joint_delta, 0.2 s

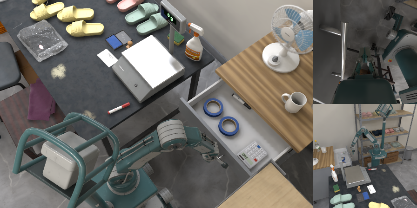R joints 113 34 119 7 22 -140, -150 -418 9, 0 -10 -99, -35 93 -10, 0. Camera -392 77 1580, 38 -27 -89, -59 -81 -1

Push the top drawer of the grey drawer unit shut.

R499504498500497500500
